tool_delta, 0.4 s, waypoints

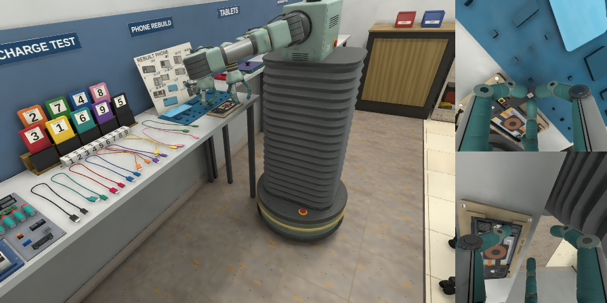R 26 470 1226, 18 97 -18, 69 -26 -68, 74, tips 0 -45 146, 39 22 146, -39 22 147. L -149 474 1215, -7 100 7, -79 -10 61, 16, tips 0 16 132, 14 -7 132, -14 -7 132. Base. Camera 1310, -4 54 84, 100 8 0

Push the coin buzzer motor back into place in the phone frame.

R500500500500500500501t500500500i500500500m500500500 L500500501500500500485t500498499i495501498m505502497 B499500500
